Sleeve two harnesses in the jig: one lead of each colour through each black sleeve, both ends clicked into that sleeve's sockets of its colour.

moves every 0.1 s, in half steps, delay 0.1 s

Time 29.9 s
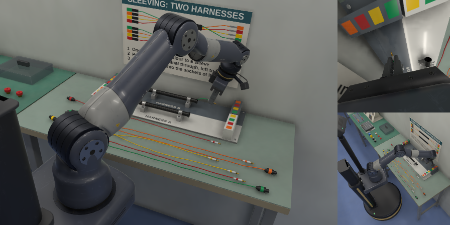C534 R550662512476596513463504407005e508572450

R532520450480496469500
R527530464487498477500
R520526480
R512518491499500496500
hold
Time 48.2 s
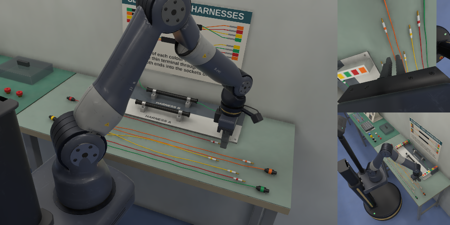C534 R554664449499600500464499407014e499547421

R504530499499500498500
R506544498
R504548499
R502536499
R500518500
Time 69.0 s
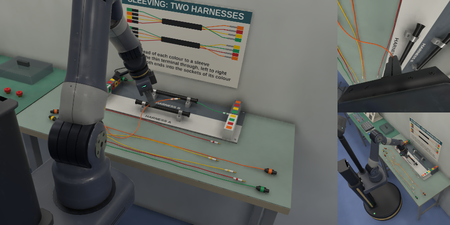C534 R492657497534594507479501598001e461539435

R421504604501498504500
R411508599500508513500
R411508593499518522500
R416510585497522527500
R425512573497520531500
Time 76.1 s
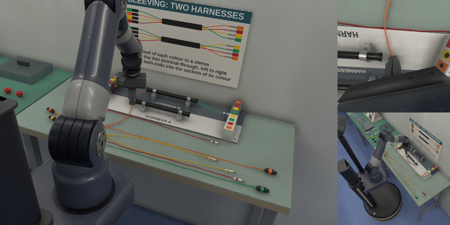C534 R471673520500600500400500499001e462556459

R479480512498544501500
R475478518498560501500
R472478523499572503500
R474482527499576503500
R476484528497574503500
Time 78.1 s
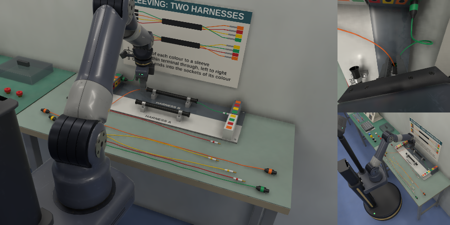C534 R481667539500599515506485599018e467559462

R500490496
R501480491
R501466480497494499500
R500456472495486498500
R504458471492470496500
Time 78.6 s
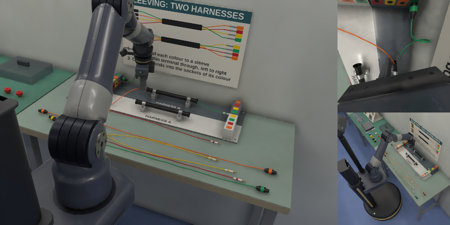C534 R481663537501599514504486599018e466557460

R507468474488456496500
R509480479484448497500
R510486486484446497500
R509490490489458498500
R506494493491472499500
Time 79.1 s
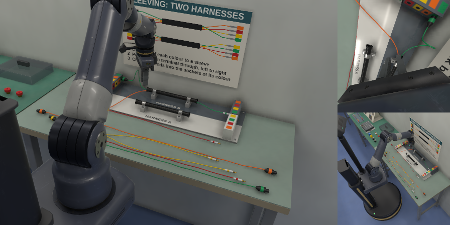C534 R483655532500600503465497593018e467555457

hold
hold
R499498498500500500500
hold
R499498496
R488502492502496499500
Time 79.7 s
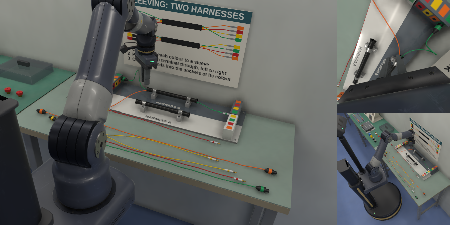C534 R484654531500600499453501588018e467556458

R472510487502488499500
R446520475500480500500
R428528467500474500500
R425536464500472500500
R432542468500474500500
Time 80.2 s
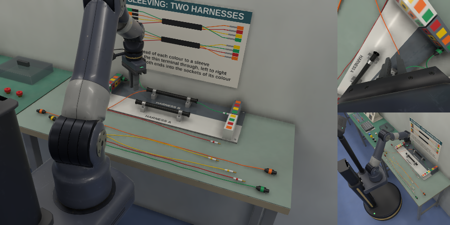C534 R471660525500600500439501579018e462553456

R453546477501482502500
R474544486501490502500
R489532493
R497516497500498500500
R501506497
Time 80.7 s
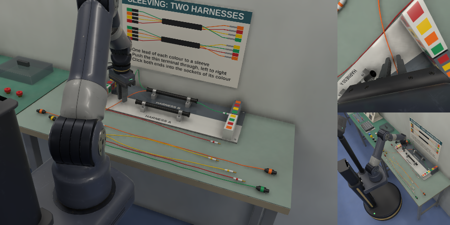C534 R462671521500600500430500571018e457555458

hold
hold
R501498497500500500482
hold
hold
hold
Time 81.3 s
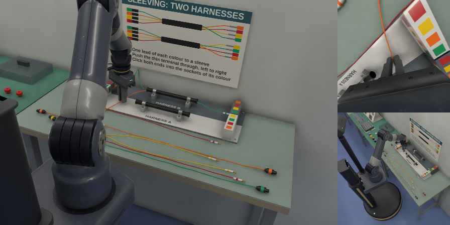C534 R462671521500600499429501571006e457555459

hold
hold
hold
hold
R496492506500510500500
R491486516499520503500
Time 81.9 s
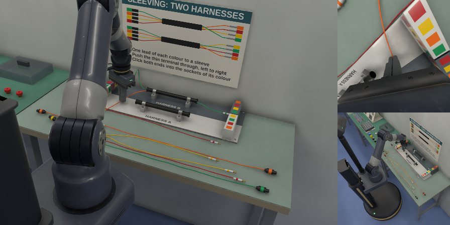C534 R462671521500600499429501571000e457555459

R486480531498536505500
R484476542498552505500
R490480548498556505500
R500488547500552504500
R523494538499540503500
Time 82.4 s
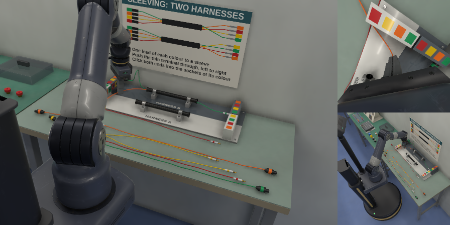C534 R458666531496600498460501592000e457559463

R542496527501526502500
R555500516506518500500
R559500510511516496500
R560500506515520494500
R557500504519522495500
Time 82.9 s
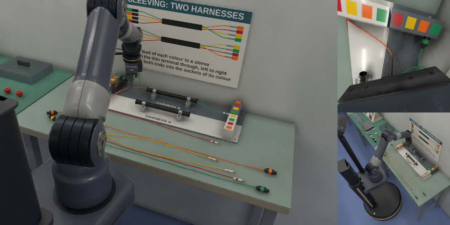C534 R469666538496600502486497599000e462562465

R543500501516520496500
R525498499510514498500
R513498500
R504498499502502499500
hold
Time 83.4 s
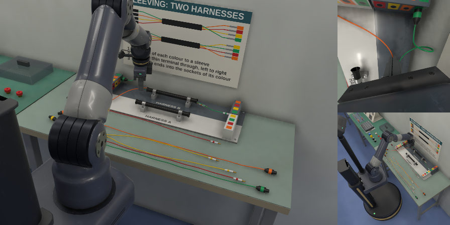C534 R479667539500599514500486599000e466560463

hold
hold
R501498497
R501498497500500500518
hold
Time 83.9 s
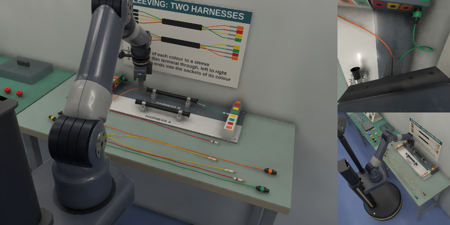C534 R479667539500599514501486599000e466560463

hold
hold
R499494496
R500486494
R500474489500498500500
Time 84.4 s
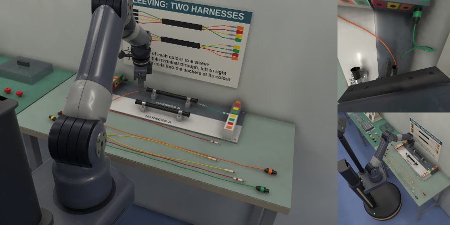C534 R479666539500599514501486599019e466559462

R504460482499490498500
R511452477499478496491
R527460475498462494500
R543470478499446492500
R551480481497436493500
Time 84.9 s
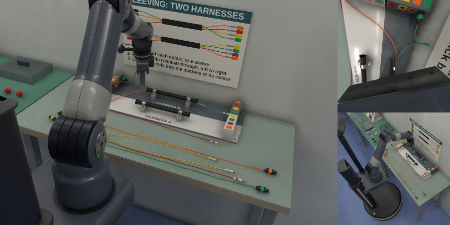C534 R482657535500599513484487598009e466554456

R555484482497430491500
R557488481497430491500
R559492480497428491500
R557498481497428491500
R556500484497430491500
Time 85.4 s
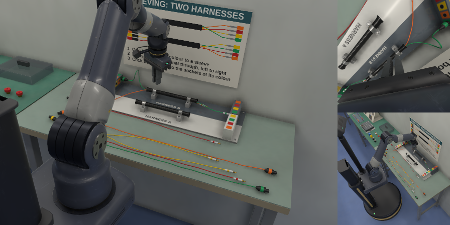C534 R497653530500599511427493568009e473553454

R558502483499428492500
R557502481497428493500
R557502481497428493500
R556502484497430493500
R555504482497428493500
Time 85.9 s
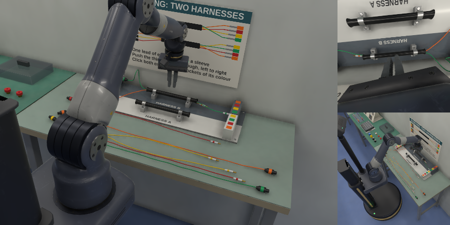C534 R512654526500600509400499507009e480555453

R554502480497428493500
R556504477497428493500
R556506477495428493500
R554506480496428495500
R554506484496430495500
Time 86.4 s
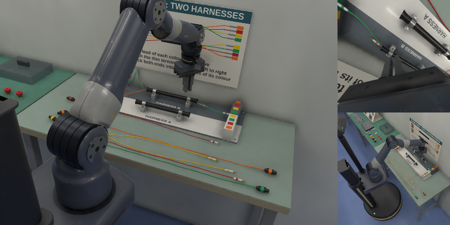C534 R527655520500600506418504443009e488558453

R553508489498434494500
R548506491499442496500
R533504492497458497500
R517502494499474498500
R507500495
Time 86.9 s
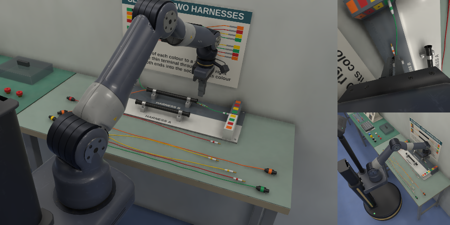C534 R540657518500600504461503408009e495563453

hold
R499498498499500498500
hold
hold
hold
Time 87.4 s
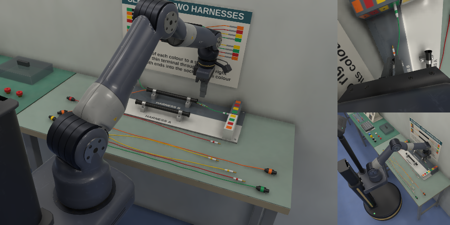C534 R541658517501600503466504406009e495564453

hold
hold
R497498499
hold
hold
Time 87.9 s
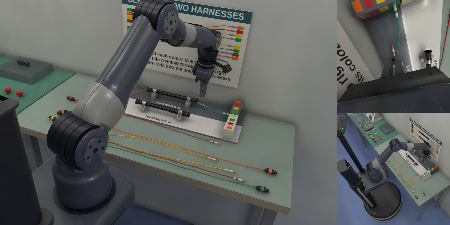C534 R541658517501600503466504406009e495564453

hold
R501508497504504505500
R503518497507508508500
R505530496510508509500
R504538499511508511500
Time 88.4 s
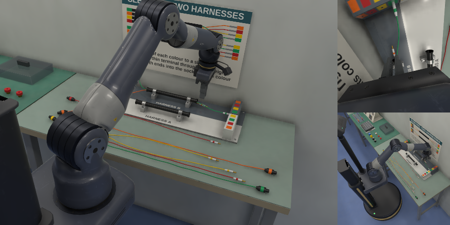C534 R542660517498600506463505407009e496564453

R503538497507506508500
R501534497
R499520498
R499510498
R497504499
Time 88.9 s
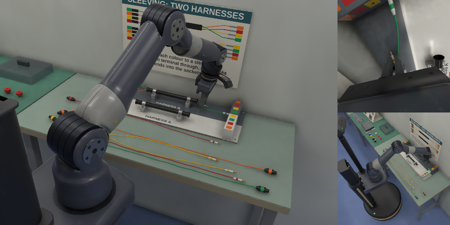C534 R542669517493599511459507409009e500568454

hold
hold
R499498498500500500491
hold
hold
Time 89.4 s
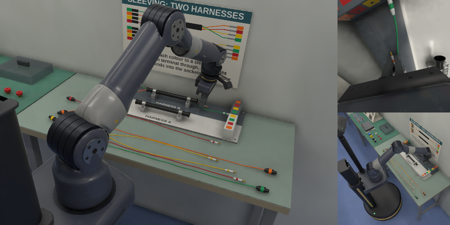C534 R542670517493599511459507409007e500568454

hold
hold
hold
R505492496
R512484493
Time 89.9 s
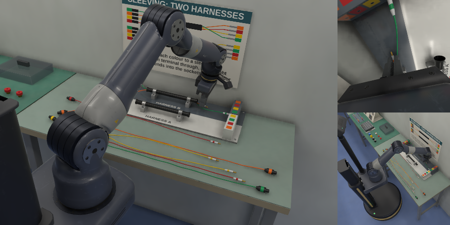C534 R542670517493599511459507409005e500568454

R520470490
R526460490503500497500
R537460497512498491500
R548470508522496483500
R562488517535496474500
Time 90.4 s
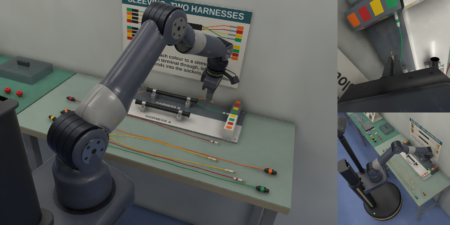C534 R548662516496599515460512409005e501566451

R566506522544496469500
R559520514535496474500
R544528505522498483500
R526526501510500492500
R510514498
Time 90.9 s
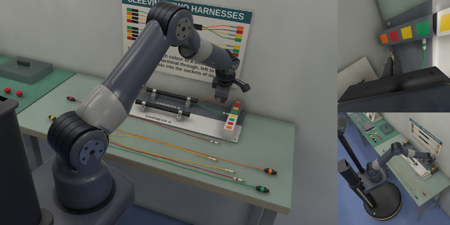C534 R564665520515589543469545416005e505565446

R503508497
hold
R499498498
hold
hold
R503496497501502497500
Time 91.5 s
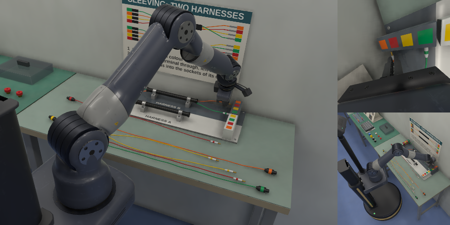C534 R566667520516588544470547417005e506566447

R507496497500502496500
R509498495500502496500
R509498495500502496500
R511496494
R511498494
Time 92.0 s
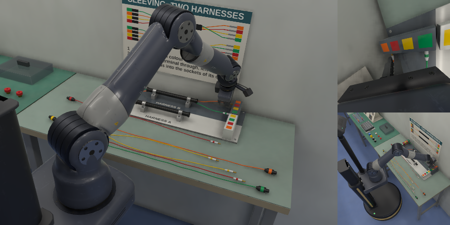C534 R568667519520588544470548418005e506566446

R511498496
R513498495
R515498494
R517498494
R519498493
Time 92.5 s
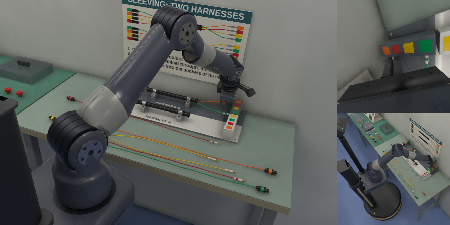C534 R569667519519588544470548417005e507567446

R521498492
R519498493
R501498497500500500500
R501500497501502497500
hold
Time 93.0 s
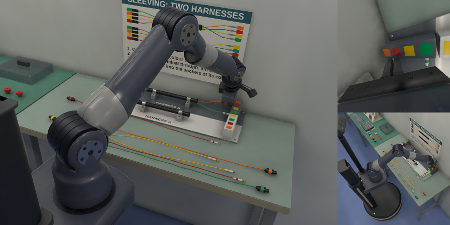C534 R570667518518588544470548417005e508567446

R503498497
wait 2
R503498497499502498500
R501498497
R499498498500500500510
R499498498501498502506
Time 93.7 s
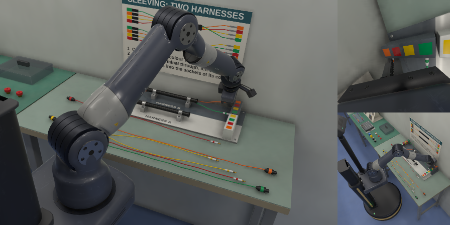C534 R570667518519588544469548418005e507567446

hold
hold
R497498497
R495490493
R490478491500502500500
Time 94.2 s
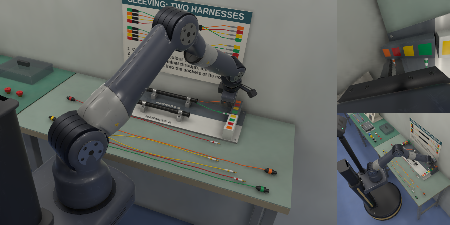C534 R570667518518588544470548418011e508567445

R475464484501508504500
R454456481501516508514
R427454482499526515500
R403458487498536522500
R385466489497544527500
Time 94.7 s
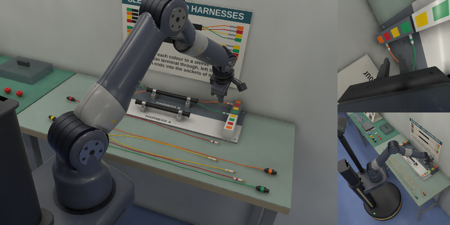C534 R558657514518589542453545424025e500557441

R379480491497548527500
R374492494497552527500
R371500492495554527500
R369502491495556526500
R371502492496556523500
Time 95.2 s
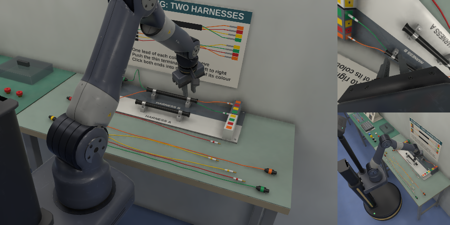C534 R524653512513594531414526455025e482546438

R374502494496556523500
R373502492493556522500
R367504492493556522500
R369504493492556520500
R369504493492558518500
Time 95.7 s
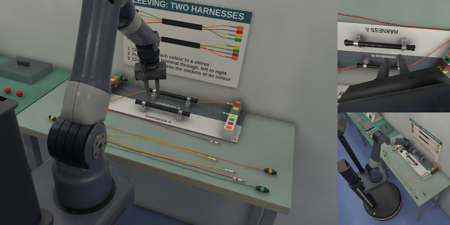C534 R489654510509598520400508505025e467541437

R372502494491558516500
R371502492491558516500
R376504493490556514500
R380508493490556512500
R385510494491552510500
